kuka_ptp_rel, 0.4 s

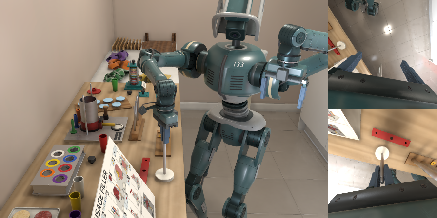R joints 103 8 -102 63 -73 87 80, 543 -23 178, -1 0 -100, -45 -89 0, 11. L joints -21 129 44 92 -52 103 -152, 400 338 389, 0 0 -100, 0 100 0, 110. Torso joints 406. Base. Camera 1422 610 826, -73 -53 -43, -59 81 1

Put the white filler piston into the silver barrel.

R: PTP_REL {A1 5.43, A2 3.20, A3 2.58, A4 0.76, A5 2.63, A6 5.98, A7 -1.56}
R: GRIP(0.0)
